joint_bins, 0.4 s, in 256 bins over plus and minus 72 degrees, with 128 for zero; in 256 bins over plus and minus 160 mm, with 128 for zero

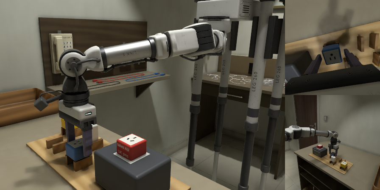R joints -31 95 105 57 77 81 -27, 905 45 63, 0 0 -100, 6 -100 0, 73. Torso joints 632. Camera 1162 596 368, -63 -73 -27, -75 66 1

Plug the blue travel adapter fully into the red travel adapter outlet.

128 127 128 128 128 127 128 74 128
